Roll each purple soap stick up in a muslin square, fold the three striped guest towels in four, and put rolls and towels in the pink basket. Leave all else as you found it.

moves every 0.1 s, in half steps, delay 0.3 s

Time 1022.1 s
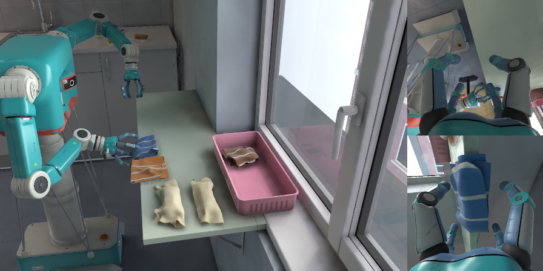C528 R427695582593534516464567566109t500439623i561500623m500561623r439500623e354681506 L413670676506594466577517561069t500541623i542500623m500459623r459500623e363596743

R510498503
hold
hold
hold
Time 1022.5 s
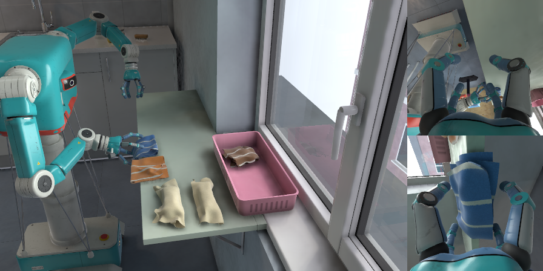C528 R431695583593534516464566566109t500439623i561500623m500561623r439500623e357681507 L413670676506594466577517561069t500541623i542500623m500459623r459500623e363596743

R498494499
R498490499
R496486498
R496484498
R496484498
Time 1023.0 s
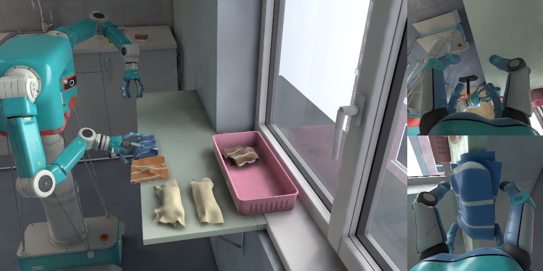C528 R431694583593534516464566566109t500439623i561500623m500561623r439500623e357681507 L413670676506594466577517561069t500541623i542500623m500459623r459500623e363596743

R496482500
R496482500
R496484500
R496484500
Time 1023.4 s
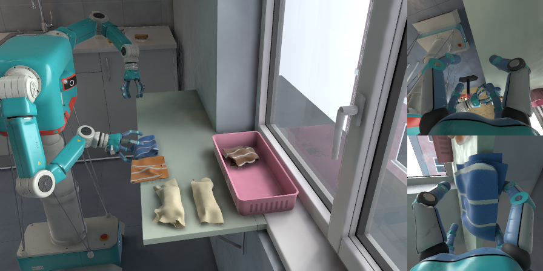C528 R430691583593534516464566566109t500439623i561500623m500561623r439500623e357681507 L413670676506594466577517561069t500541623i542500623m500459623r459500623e363596743

R496482500499500502500
R494482499
R496482498501500503500
R496484498
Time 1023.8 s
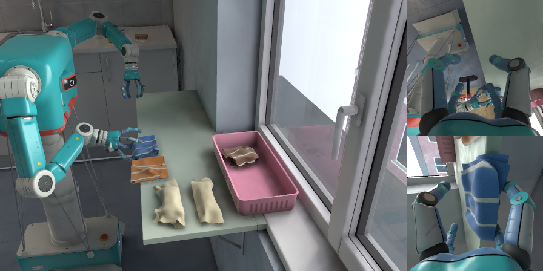C528 R429688583592535516464566565109t500439623i561500623m500561623r439500623e357682507 L413670676506594466577517561069t500541623i542500623m500459623r459500623e363596743

R496484498499500502500
R496486500
R497488501499500502500
hold
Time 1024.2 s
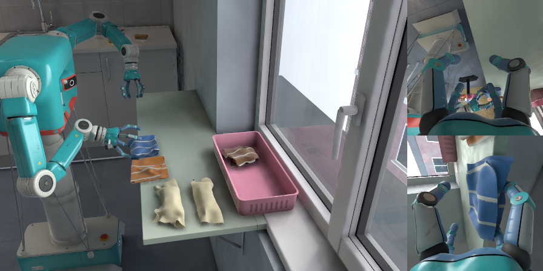C528 R428685582592537515463566565109t500439623i561500623m500561623r439500623e357682507 L413670676506594466577517561069t500541623i542500623m500459623r459500623e363596743

hold
hold
hold
hold
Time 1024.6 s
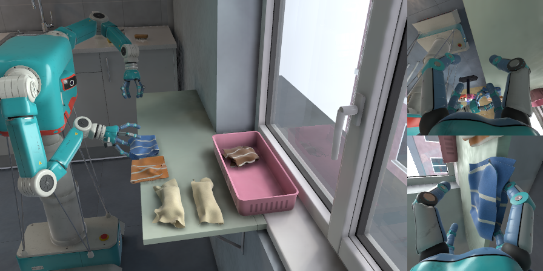C528 R428683582591537515462566565109t500439623i561500623m500561623r439500623e358682508 L413670676506594466577517561069t500541623i542500623m500459623r459500623e363596743

R496502500
R492506498501500498500
R490510497
R487514498501500498500
R487516498
R490516497501500498500
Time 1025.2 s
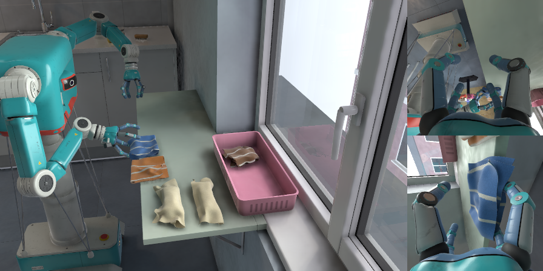C528 R427685582592537515463566565109t500439623i561500623m500561623r439500623e356682507 L413670676506594466577517561069t500541623i542500623m500459623r459500623e363596743

R495518497500500496500
R496518500
R500518500501500498500
R504516502501500498500
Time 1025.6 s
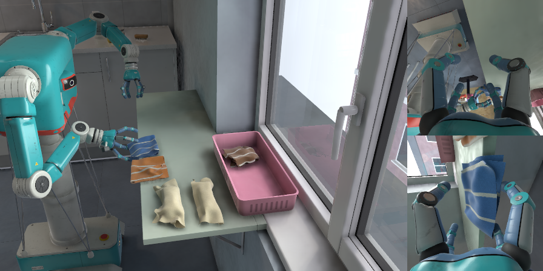C528 R425689582592535516464566566109t500439623i561500623m500561623r439500623e353681506 L413670676506594466577517561069t500541623i542500623m500459623r459500623e363596743

R506516501501500498500
R510514503501500498500
R514508503
R517502502
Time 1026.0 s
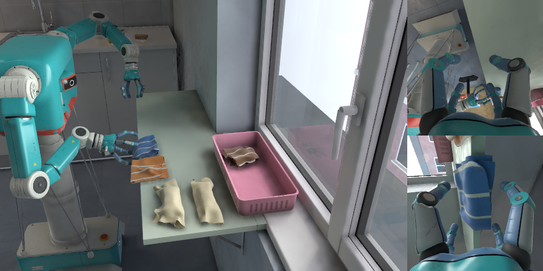C528 R425693582593533516465567566109t500439623i561500623m500561623r439500623e353681505 L413670676506594466577517561069t500541623i542500623m500459623r459500623e363596743

R519500503
R521498504
R521498504
R519498503
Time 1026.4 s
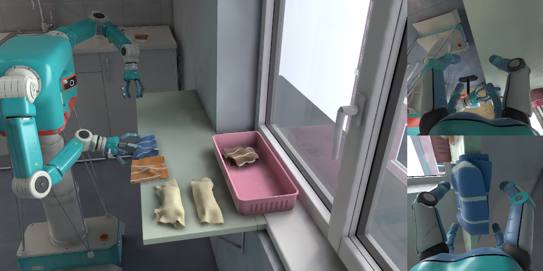C528 R429695582593533516465567566109t500439623i561500623m500561623r439500623e355682506 L413670676506594466577517561069t500541623i542500623m500459623r459500623e363596743

R514496503
R512490504e517498502
R506486501
R498486499
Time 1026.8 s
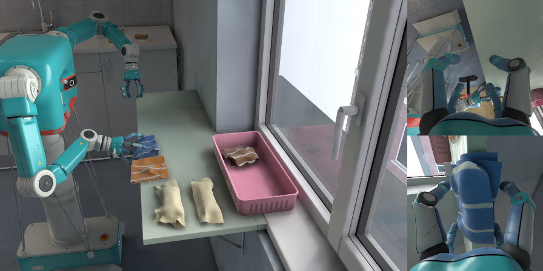C528 R433695583593533516465567566109t500439623i561500623m500561623r439500623e358682507 L413670676506594466577517561069t500541623i542500623m500459623r459500623e363596743

R494486499
R492488498
R490490497
R490490497
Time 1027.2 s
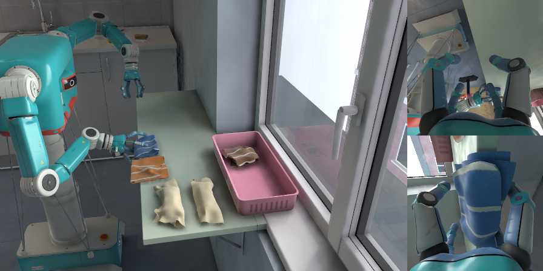C528 R434693584593533516465567566109t500439623i561500623m500561623r439500623e360681507 L413670676506594466577517561069t500541623i542500623m500459623r459500623e363596743

R490488497
R492488498
R494488499
R496486500
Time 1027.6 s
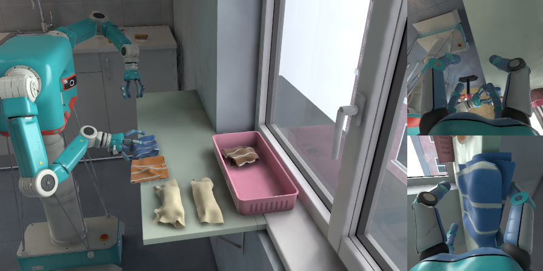C528 R432691583593533516465567566109t500439623i561500623m500561623r439500623e359681507 L413670676506594466577517561069t500541623i542500623m500459623r459500623e363596743

R497486501
R497484501
R498484499
R498484499
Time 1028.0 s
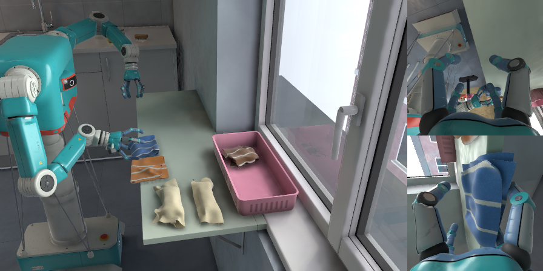C528 R431689583593533516465567566109t500439623i561500623m500561623r439500623e358681507 L413670676506594466577517561069t500541623i542500623m500459623r459500623e363596743

R500488500
R500490500
hold
hold
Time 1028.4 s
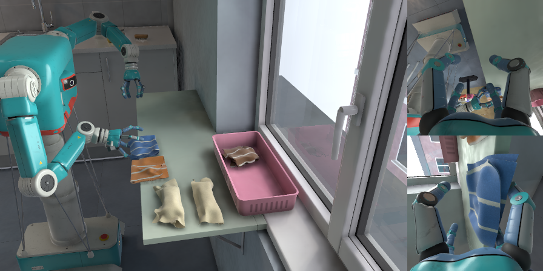C528 R431686583593533516465567566109t500439623i561500623m500561623r439500623e359681507 L413670676506594466577517561069t500541623i542500623m500459623r459500623e363596743

hold
hold
R498498499t500508500i495500500m500495500r505500500
R496500500
Rm500495500
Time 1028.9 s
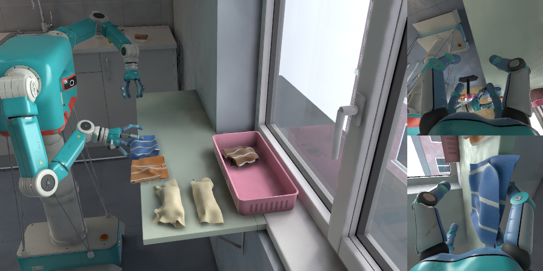C528 R431685583593533516465567566109t500439623i561500623m500561623r439500623e359681507 L413670676506594466577517561069t500541623i542500623m500459623r459500623e363596743

R498500499499500502500t500501500i495500500m500495500r505500500
Ri495500500m500495500r505500500
R498498499t500500501i495500500m500495500r505500500
Rt500502500i495500500m500495500r505500500
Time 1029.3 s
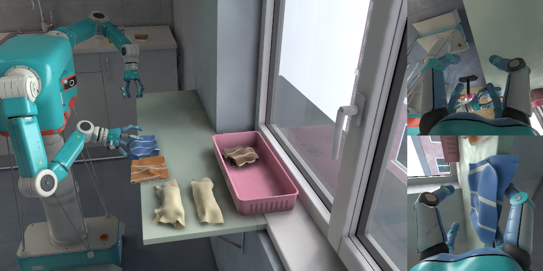C528 R431686583593533516465567566096t500446623i556500623m500556623r444500623e359681507 L413670676506594466577517561069t500541623i542500623m500459623r459500623e363596743

R497500501t500503500i495500500m500495500r505500500
R497500501499500502500t500503500i495500500m500495500r505500500
R498500499t500503500i495500500m500495500r505500500
R498500499t500503500i495500500m500495500r505500500
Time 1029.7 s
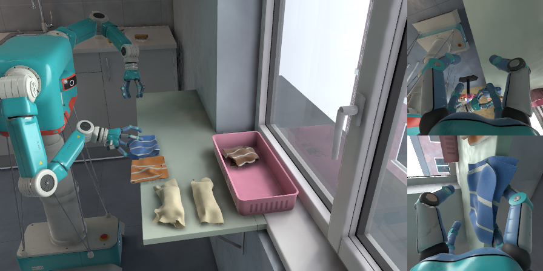C528 R431686583593534516465567566091t500447623i551500623m500551623r449500623e359681507 L413670676506594466577517561069t500541623i542500623m500459623r459500623e363596743

Rt500504500i495500500m500495500r505500500
R498500499501500503500i495500500m500495500r505500500
R498500499t500504500i495500500m500495500r505500500
Rt500504500i495500500m500495500r505500500
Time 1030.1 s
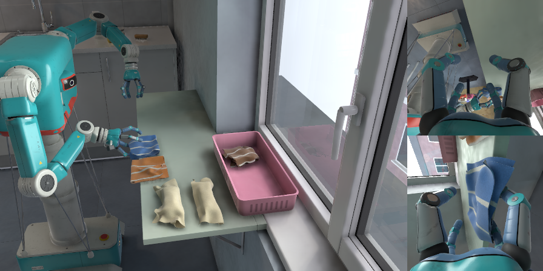C528 R430687583593535515464567565081t500451623i545500623m500545623r455500623e358681507 L413670676506594466577517561069t500541623i542500623m500459623r459500623e363596743

R496500500t500505500i495500500m500495500r505500500
R496500500499500502500t500505500i495500500m500495500r505500500
Rt500505500i495500500m500495500r505500500
R500498500t500505500i495500500m500495500r505500500
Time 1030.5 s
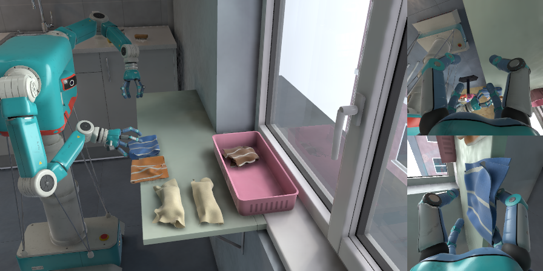C528 R430687583592536516463566566071t500456623i540500623m500540623r460500623e358681507 L413670676506594466577517561069t500541623i542500623m500459623r459500623e363596743

R498500499t500505500i495500500m500495500r505500500
R498500499499500502500t500505500i495500500m500495500r505500500
R496500498t500505500i495500500m500495500r505500500
Rt500505500i495500500m500495500r505500500
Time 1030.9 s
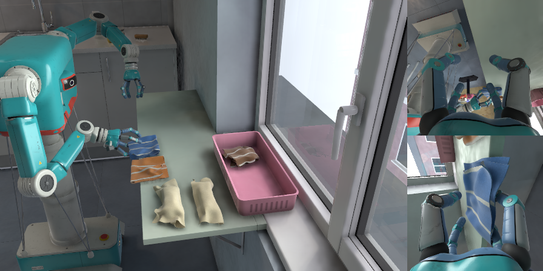C528 R430687583592536516463566566060t500461623i535500623m500535623r465500623e358681507 L413670676506594466577517561069t500541623i542500623m500459623r459500623e363596743

R497500501t500505500i495500500m500495500r505500500
R497500501t500505500i495500500m500495500r505500500
R498500499499500502500t500505500i495500500m500495500r505500500
R496500498t500505500i495500500m500495500r505500500
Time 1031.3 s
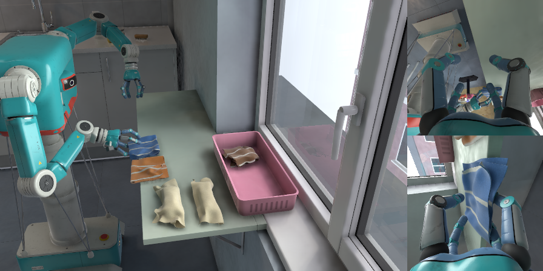C528 R429688583592537515462566565049t500467623i529500623m500529623r471500623e358681507 L413670676506594466577517561069t500541623i542500623m500459623r459500623e363596743

Rt500505500i495500500m500495500r505500500
Rt500505500i495500500m500495500r505500500
R498500499501500503500t500505500i495500500m500495500r505500500
Rt500505500i494500500m500495500r505500500
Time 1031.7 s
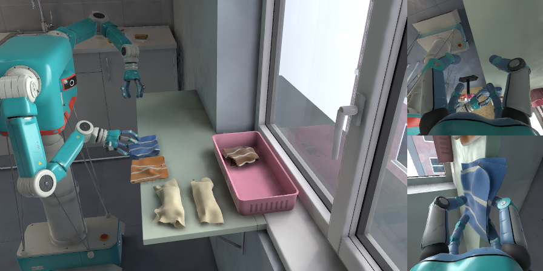C528 R429688582591538515462566565037t500473623i524500623m500524623r476500623e357681507 L413670676506594466577517561069t500541623i542500623m500459623r459500623e363596743

R497500501t500505500i494500500m500495500r505500500
R496500500t500505500i494500500m500495500r505500500
R496500498499500502500t500505500i494500500m500495500r506500500
Rt500505500i494500500m500494500r506500500
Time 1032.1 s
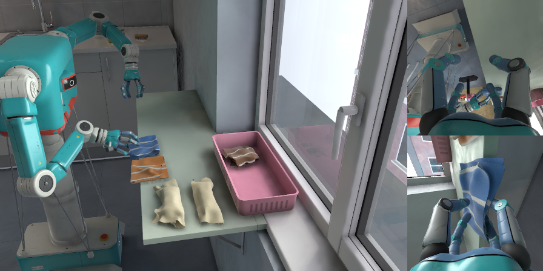C528 R429689582591539515461565565026t500479623i518500624m500519623r482500623e357681507 L413670676506594466577517561069t500541623i542500623m500459623r459500623e363596743

R498498499t500505500i494500500m500494500r506500500
R497498501t500505500i494500500m500494500r506500500
R497500501t500505500i493500500m500494500r506500500
Rt500505500i493500499m500494499r507500499
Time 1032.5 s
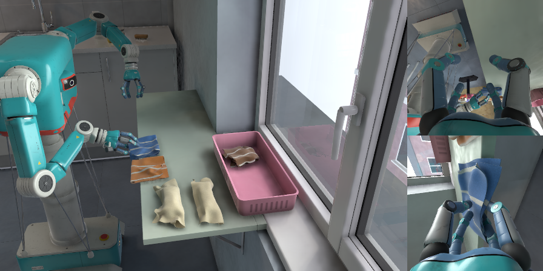C528 R428689582590540515460565565015t500485623i512500624m500513624r488500624e357681507 L413670676506594466577517561069t500541623i542500623m500459623r459500623e363596743

Rt500506500i492500500m500493499r508500499
Rt500507499i490500500m500491499r510500500
Rt500508498i495500498m500490500r506500498
Rt500504498m500488499r504500497
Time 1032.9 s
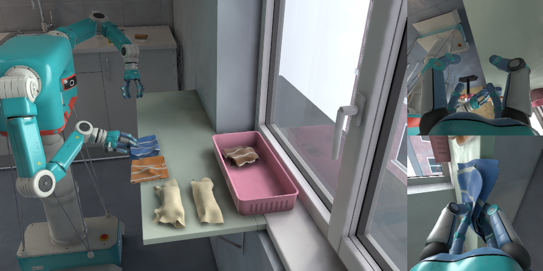C528 R428690582590540515460565565009t500488625i509500626m500511625r490500625e357682507 L413670676506594466577517561069t500541623i542500623m500459623r459500623e363596743

Rt500511495i483500493m500482493r517500493
Rt500521487i467500481m500470477r533500481
Rt500529478i455500465m500460460r545500465
Rt500532475i453500458m500458455r547500458
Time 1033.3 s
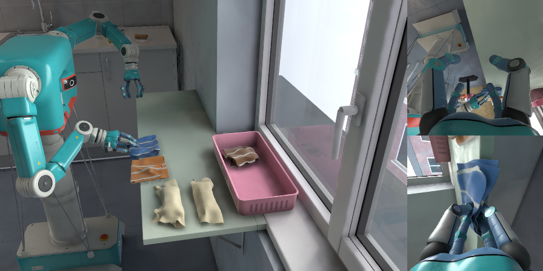C528 R428690582590540515460565565006t500489625i509500627m500509629r489500627e357682507 L413670676506594466577517561069t500541623i542500623m500459623r459500623e363596743

Rt500531476m500458457
Rm500459458
hold
hold
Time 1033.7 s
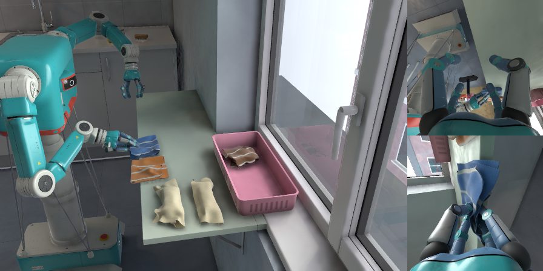C528 R428690582590540515460565565004t500490625i507500627m500508627r491500627e357682507 L413670676506594466577517561069t500541623i542500623m500459623r459500623e363596743

hold
R500490500500500504500
R502482501499500506500
R504476502498500508500
R506472501497500510500
R506468501499500511500
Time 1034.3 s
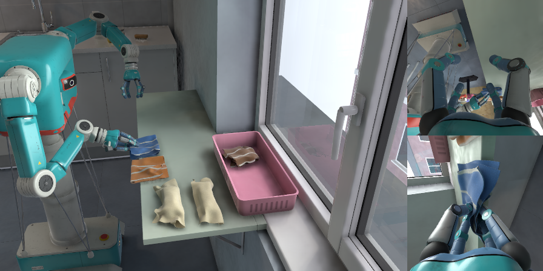C528 R428688582589542515459564565004t500490625i507500627m500508627r491500627e358682508 L413670676506594466577517561069t500541623i542500623m500459623r459500623e363596743

R506468501499500511500
R505468503497500510500
R505470503497500510500
R504476500498500508500
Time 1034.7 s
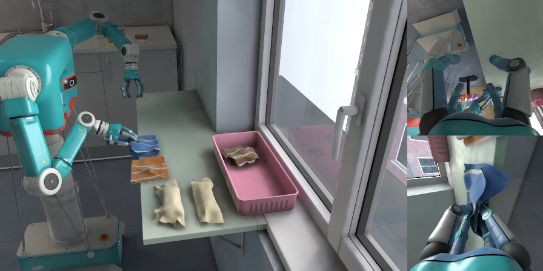C528 R430682583586550514454561564004t500490625i507500627m500508627r492500627e362682511 L413670676506594466577517561069t500541623i542500623m500459623r459500623e363596743

R503482499499500506500
hold
hold
hold
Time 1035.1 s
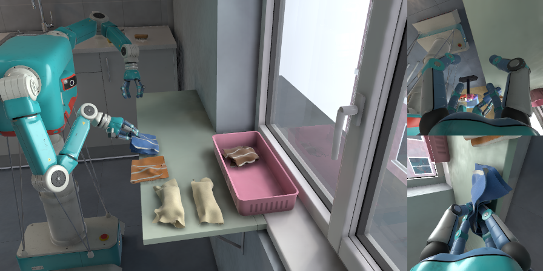C528 R431677583582555514450559563004t500490625i507500627m500508627r492500627e367682515 L413670676506594466577517561069t500541623i542500623m500459623r459500623e363596743

hold
hold
R500498500
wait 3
R504488500499500502500
R511478501498500504500
R517470502500500504500
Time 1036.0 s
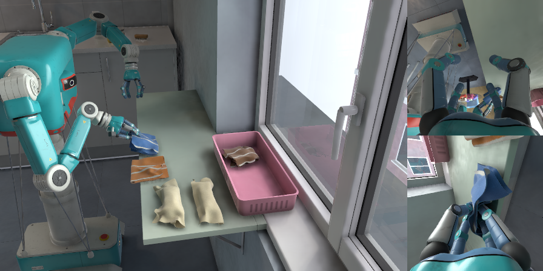C528 R431677583582555514450559563004t500490625i507500627m500508627r492500627e367682515 L413670676506594466577517561069t500541623i542500623m500459623r459500623e363596743

R521464502499500506500
R523460503499498506500
R524460501499500506500
R522462500499500506500
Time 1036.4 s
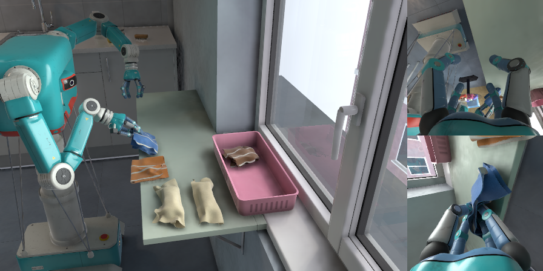C528 R434673583580558513448558563004t500490625i507500627m500508627r492500627e373681519 L413670676506594466577517561069t500541623i542500623m500459623r459500623e363596743

R525462499497500505500
R529462496497500505500
R530462495499500506500
R530464493499500506500
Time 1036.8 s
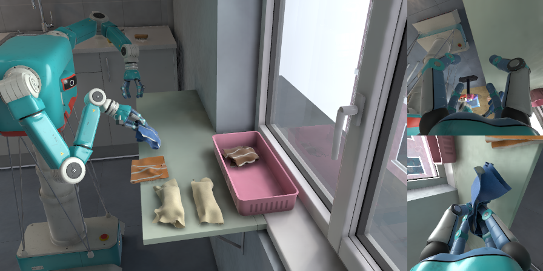C528 R439665583577562513445555562004t500490625i507500627m500508627r492500627e382678525 L413670676506594466577517561069t500541623i542500623m500459623r459500623e363596743

R534464490498500508500
R538464487498500508500
R539464484498500508500
R539466484498500508500
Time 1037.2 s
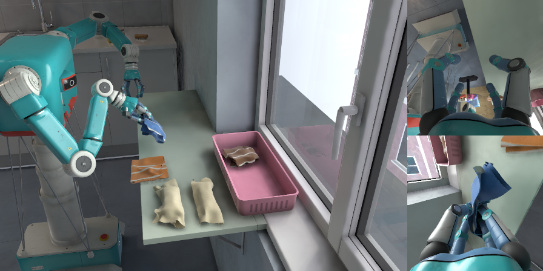C528 R446657582574566513442553562004t500490625i507500628m500508627r492500627e391673529 L413670676506594466577517561069t500541623i542500623m500459623r459500623e363596743

R541466485499500506500
R542470483499502506500
R544472479498500508500
R547474477498500508500e530474504
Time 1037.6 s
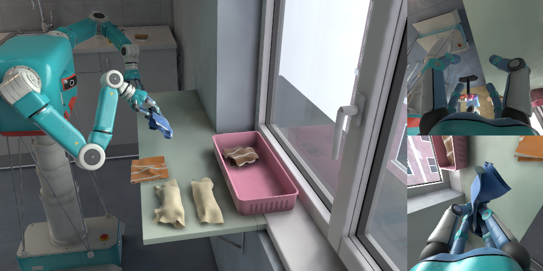C528 R455650579570571512439550561004t500490625i507500628m500508627r492500627e400667531 L413670676506594466577517561069t500541623i542500623m500459623r459500623e363596743

R550478476497500505500
R550482476498500504500m500459459
R555484471500500504500
R555486470500500504500
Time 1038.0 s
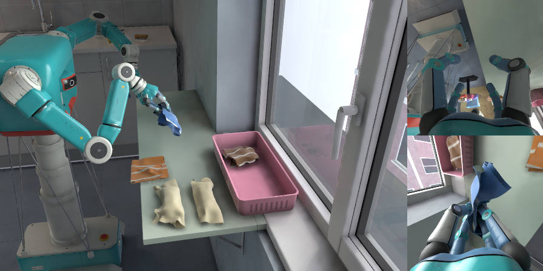C528 R466645574565575511436547561004t500490625i507500628m500508627r492500627e407661531 L414670676506594466577517561069t500541623i542500623m500459623r459500623e363596743

R555486471498500504500
R556486472498500504500
R557488470500502504500
R555488470500500504500
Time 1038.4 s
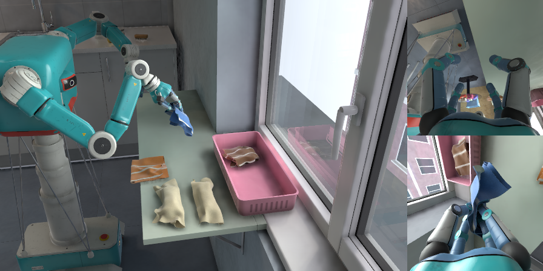C528 R477643568563577511434545561004t500490625i507500628m500508627r492500627e411656529 L414670676506594466577517561069t500541623i542500623m500459623r459500623e363596743

R553486470498500504500e521470499
R540490478498500504500
R528492485
R513494491
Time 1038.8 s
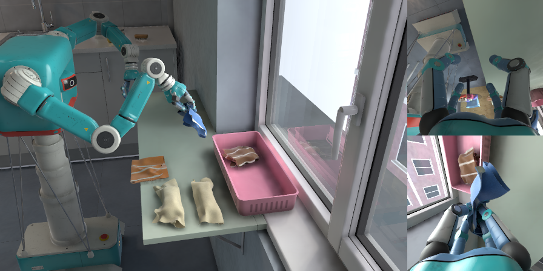C528 R491640561559580510432543560004t500490625i507500628m500508627r492500627e417647527 L414670676506594466577517561069t500541623i542500623m500459623r459500623e363596743

hold
hold
hold
hold
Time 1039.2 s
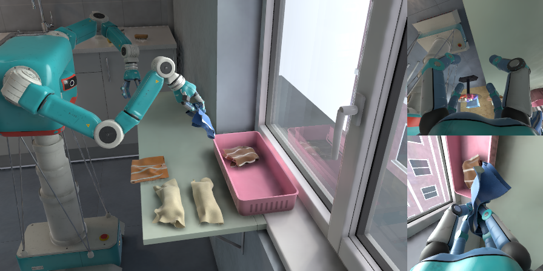C528 R496640558558581510432542560004t500490625i507500628m500508627r492500627e419645527 L414670676506594466577517561069t500541623i542500623m500459623r459500623e363596743

R497496501
hold
R497496501
hold
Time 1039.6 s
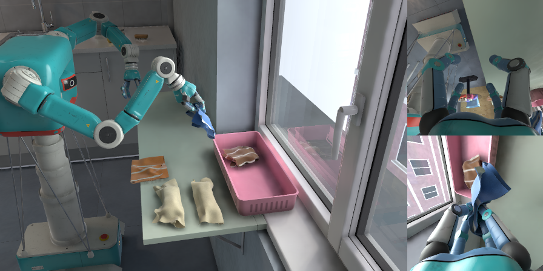C528 R496640558558581510432542560004t500490625i507500628m500508627r492500627e419645527 L414670676506594466577517561069t500541623i542500623m500459623r459500623e363596743

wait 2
B504500500
B516500500
B531500500
R506502501501500503500 B542500500
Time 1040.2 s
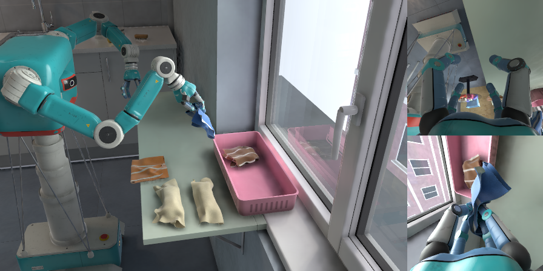C528 R496639558559580510432542560004t500490625i507500628m500508627r492500627e420645527 L414670676506594466577517561069t500541623i542500623m500459623r459500623e363596743

B547500500
B546500500
B539500500
B527500500
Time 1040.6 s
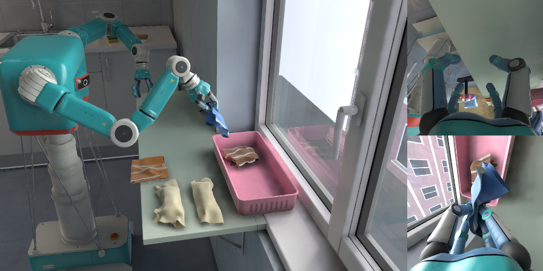C528 R511640561558581510432541560004t500490625i507500628m500508627r492500627e431645529 L429670678505594466577517561069t500541623i542500623m500459623r459500623e375596745

hold
hold
hold
hold
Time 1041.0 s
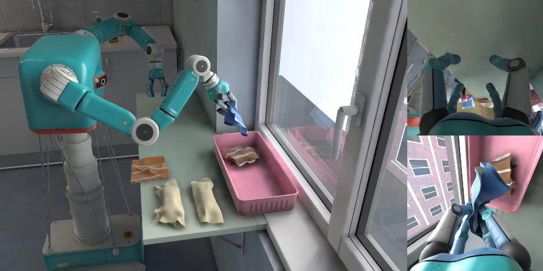C528 R526640563558581510432541560004t500490625i507500628m500508627r492500627e448645531 L443670680505594466577518561069t500541623i542500623m500459623r459500623e392596747

hold
hold
B500500500
hold
